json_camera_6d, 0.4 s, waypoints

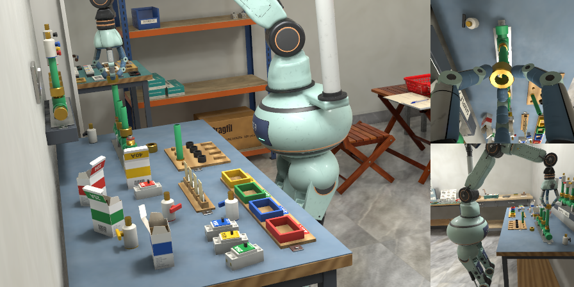R -341 -229 1896, 8 95 31, 95 3 -31, 33, tips 0 -25 146, 20 12 146, -22 13 146. Base. Camera 574, -8 -95 -30
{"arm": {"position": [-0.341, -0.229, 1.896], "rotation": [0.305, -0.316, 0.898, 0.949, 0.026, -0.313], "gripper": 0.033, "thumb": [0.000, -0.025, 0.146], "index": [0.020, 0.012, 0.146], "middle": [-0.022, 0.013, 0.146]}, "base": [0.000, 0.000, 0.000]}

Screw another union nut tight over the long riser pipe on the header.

{"arm": {"position": [-0.336, -0.214, 1.901], "rotation": [0.306, -0.316, 0.898, 0.949, 0.027, -0.314], "gripper": 0.019, "thumb": [0.000, -0.014, 0.142], "index": [0.008, 0.005, 0.140], "middle": [-0.008, 0.007, 0.140]}, "base": [0.000, 0.000, 0.000]}
